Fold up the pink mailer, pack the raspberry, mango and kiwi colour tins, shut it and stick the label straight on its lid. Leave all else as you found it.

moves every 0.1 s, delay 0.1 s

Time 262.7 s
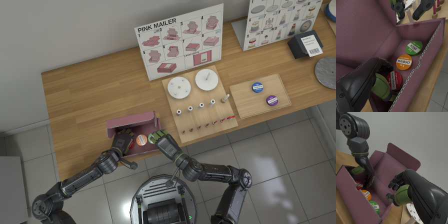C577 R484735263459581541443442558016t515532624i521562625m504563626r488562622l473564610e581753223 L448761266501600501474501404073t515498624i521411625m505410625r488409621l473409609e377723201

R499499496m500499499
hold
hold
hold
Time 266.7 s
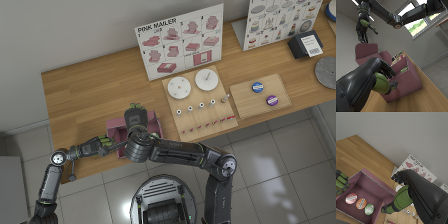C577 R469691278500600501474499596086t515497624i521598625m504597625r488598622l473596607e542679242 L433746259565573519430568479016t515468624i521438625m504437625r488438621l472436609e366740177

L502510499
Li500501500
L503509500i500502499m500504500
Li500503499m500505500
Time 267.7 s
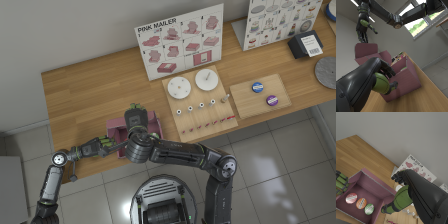C577 R469691278500600501474499596086t515497624i521598625m504597625r488598622l473596607e542679242 L433746259566572520430569480017t515469624i521437625m504436625r488438621l472436609e367741177

R502500500 Li500504500m500508500
hold
R499503501499500500500t500499500i500501500m500501500r500501500l499503498
R492513503498500500500
R484524505497500500500t500498500i500502500m500502500r500502500l499504498 Lm501508498
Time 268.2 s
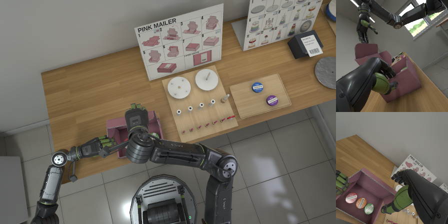C577 R469691278500600500474500596087t515496624i521598625m504598625r487598622l473596607e542679242 L433746259566572521431569480016t515469624i521439626m504437626r488438621l472436609e367741177

R481528506497500499500
R481528506497500499500t500498500i500502500m500502500r500502500l499505498 Li500502499
R481528506497501500500
R483526503496501500500t500498500m500502500r500502500l500504498 Lm500509498
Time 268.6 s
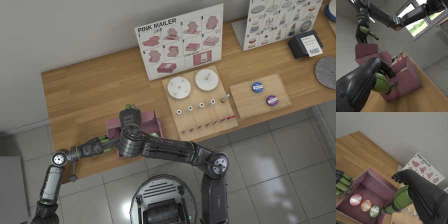C577 R461703280502600496474505596091t515494624i521600625m504600625r487600622l473597606e536684244 L433746259566572521431569480016t515469624i521439626m504437626r488438621l472436609e367741177

R489520494496500499500l500502499 Li499501499
R496511485495500499500 Lm500509497
R502504476494500499500e502498500
R506500470495500499500e508490498
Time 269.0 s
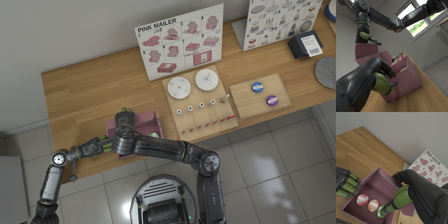C577 R456712277503599489475511596094t514492624i521601625m504601625r487602622l472601604e531689245 L433746259566572521431569480016t515469624i521439625m504437626r488438621l472436609e367741177

R508503469496500498500e511489497 Lm500510497
R507508471496500499500t501501500i500497501r500495500l500497502e510492498
R506512473496500499500t501506501i500494501m500497500r500494500l500495502e509498500 Li501500500
R506517476t500507502i499493502l500496502e507504502
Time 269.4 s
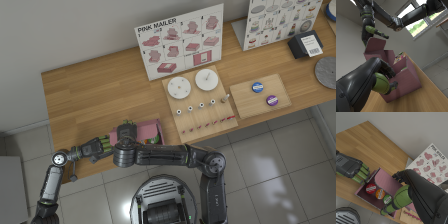C577 R458714263504598483475518595094t515493624i521603625m504603625r487599622l472599605e537685244 L433746259566572520431569480016t515469624i520439625m504437625r488438621l472436609e367741177

R505521480r500499500 Lm501511497
R503522484t500504501i500494501m500497501r500499500l500499501
R501516492500500500500 Li500500501
R500509498501500501500t500502500
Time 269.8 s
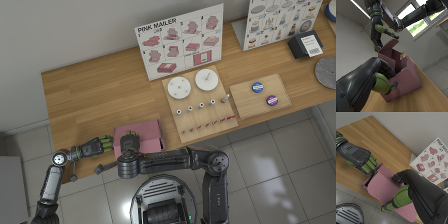C577 R460722255505598482475519595084t515499626i521597626m504600625r487597622l472596606e538688245 L433746259566572521431569480016t515469624i521439625m504437626r488438621l472436609e367741177

R499505501502500501500
R498504502503500501500t500502500i500498500m500499500 Lm500512496
R497503502503499501500t500504500l500499500 Lm500513496
R497503501503499501500t500501500i500499500
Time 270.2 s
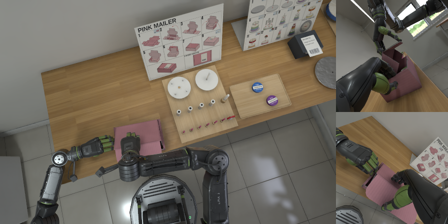C577 R459725256504599486475514596079t515502626i520595626m504598626r487596622l472595607e539689246 L433746259566572520431569480016t515469624i521438626m504436626r488438621l472436609e367741177

R498503502503500501500m500499500l500499501
R499504502504500501500i501499500 Lm501513496
R499504501507500502500 Li499500499
R500505501510500503500t500501500 Lm501514495
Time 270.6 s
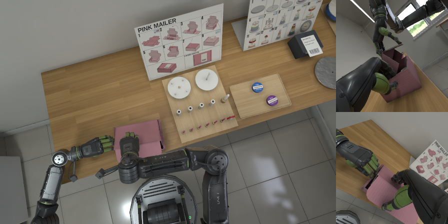C577 R458726256502600491474509596078t515502626i521594626m504597626r487596622l472594607e538690246 L433746259566572520431569480016t515469624i521438626m504437626r488438621l472436609e367741177

R501505500514500504500m500499500
R501506499517501504500 Li500501500
R501506499518501504500t501502500i500498501e501497499
R501506499518500505500t501504500m500499500l500499500e501497499 Lm500515495
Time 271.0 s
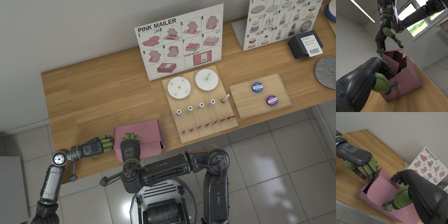C577 R457729257497599515475485596077t514503626i521594626m504596626r487596622l473594607e540689246 L433746259566572521431569480016t515469624i520438625m504437626r488438621l472436609e367741177

R501506499518500505500t501505500i500497500m500498500r500499500
R501507500518500505500t501500500i500500499m500499500 Li501501500
R501508501517500505500t501499500i500500499l500500501
R501507502517500504500t501500500i500499500m500499500l500499501
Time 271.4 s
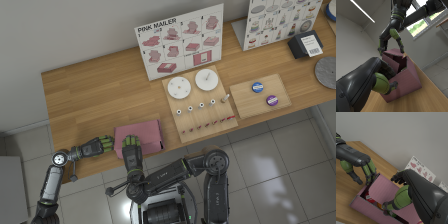C577 R457731258489591541477458588073t514505626i521591626m504595626r487595622l473593607e539690246 L433746259566572521431569480016t515469624i521439625m504437626r488438621l472436609e367741177

R501507502518501504500i500499500l500498501 Lm501515494
R501509502518501505500
R501512500516500504500m500499500e486506501
R502515497511500503500t500502500i500499500l500499500
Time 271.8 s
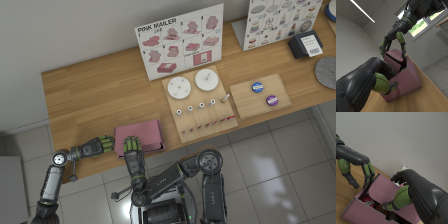C577 R457734258483576563481435573072t515505626i521590626m504594626r487595622l473592608e533693246 L433746259566572521431569481015t515469624i521439625m504438625r488438621l472436609e367741177

R502514496501500501500 Li499500500
R502513495492500498500t500502499m500499499
R502512497485501495500t501502500i500493501m500497500l500499501 Li500499500
R501511498483500495500i500490501m500495500r500499500 Lm501515494
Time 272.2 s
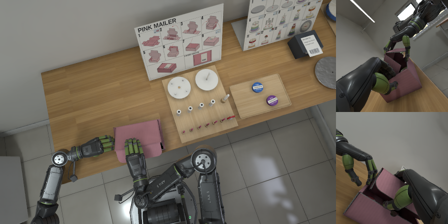C577 R458738257482574564481433572070t515510625i521595625m504595625r487595622l473591608e532695246 L433746259566572521431569481015t515469624i521439625m504438625r488438621l472436609e367741177

R501510500488500496500t500500501i499486501m500492500r500499500
Rt500507500i500487501r500499500
Rt500512500r500499500
hold
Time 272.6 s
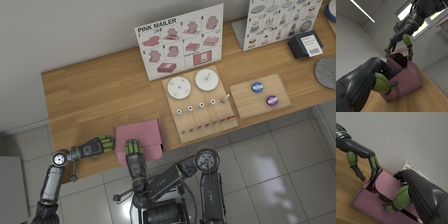C577 R458740255485582555479443579079t516504625i521598624m503598625r487597621l473590609e534696247 L433746259566572521431569480016t515469624i521438625m504438625r488438621l472436609e367741177

Rt499509501
R502503501495500498500t500503500i500494501m500496500r500499500e504496500
R505499497494500498500t500499500i500499500m500499500
R506495493494501498500t500497500i500502500m500501500r500502500l500502499
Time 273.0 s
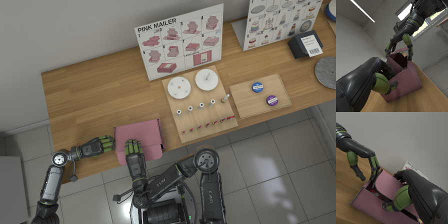C577 R458739254485582555479443580078t516505625i521598624m503598624r487597621l473590609e534695247 L433746259566572521431569480016t515469624i521438625m504438625r488438621l472436609e367741177

R507492491495501499500t499500500i500499500m500499500r500499500l500501500
R506489492494501499500t500498500i499500500m500501500r500502500l500502499
R505488495492501498500t500494500i500504500m500505500r500506500l500506498
R503487497488501497500t500489500i500503501m500508501l499510495e508487497
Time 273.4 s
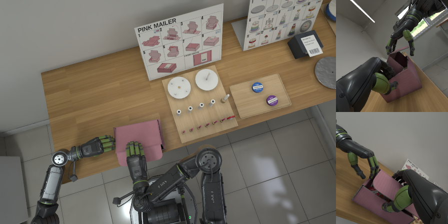C577 R461736251488587548479451585083t516503624i521601624m504601624r487599621l473592608e536693246 L433746259566572521431569480016t515469624i521438625m504438625r488438621l472436609e367741177

R502487499485500496500i500500502m500507501r500502500e511480495
R501487500484500496500t500495500i500499501m500503501l500504498e510483495
R501487501483500496500t499499500i500496501m500497500e509491497
R501488502483500496500t500503501r500497500l500499501e507497499 Lm500515495
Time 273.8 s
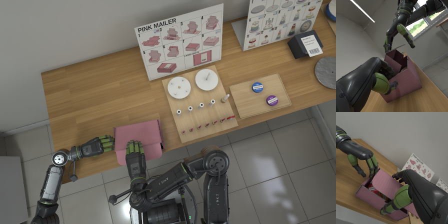C577 R461731250493595530477469592096t516492624i521605625m504609625r487603621l472601604e539687245 L433746259566572521431569480016t515469624i521438625m504438625r488438621l472436609e367741177

R500489502484500496500t500508502i500497501m500496500e504499500
R500492503486499497500e502500500
R500493504488499498500i500499500l500499501 Lm501515495
R500495506490500498500
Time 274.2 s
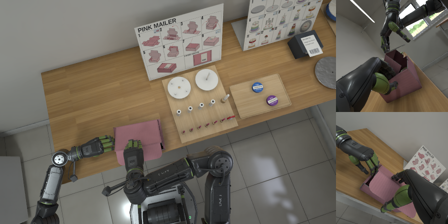C577 R461727249499600506476493597089t515498626i521601626m504604625r487600621l472600604e541686244 L433746259566572521431569481016t515469624i521438625m503438625r488438621l472436609e367741177

R500496506491500498500
R499497506492500498500
R499498506494500498500t500501500
R499499506496500499500
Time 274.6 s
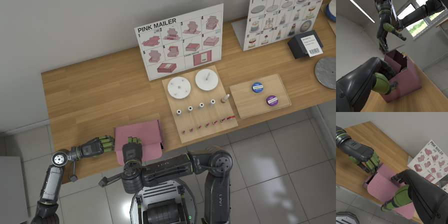C577 R461725251502600492476508597085t515500626i521596627m504604625r487600621l472600605e541686245 L433746259566572521431569481016t515469624i521438625m503438625r488438621l472436609e367741177

R499500505497500499500t500502500i500503499r500499500
R498501504499500500500t500503500i500502499
R498502503502500501500m500499500
R498502502504500501500t500504500i500501499m500498500r500499500l500499500
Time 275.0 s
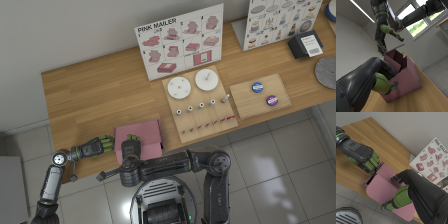C577 R460725253503599488476512596081t516503626i521594627m504604625r487599621l472600605e540687245 L433746259566572521431569481016t515469624i521438625m503438625r488438621l472436609e367741177

R498503502504500501500t500504500l500499501 Lm502515494
R497503503504500501500t500501500r500499500
R497503502504500501500t499496500i501505499m500500501
R498502501t499496499r500498500l500499501
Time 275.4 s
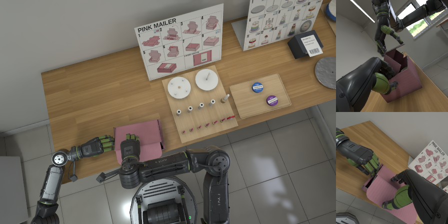C577 R458726254502600494476506597075t516507626i520592628m504602625r487599621l472599605e539687245 L433746259566572521431569480016t515469624i521438625m505438625r488438621l472436609e367741177

hold
Rt500501499i500501499m500499499
Rt500503500
Rt500501500i500501499
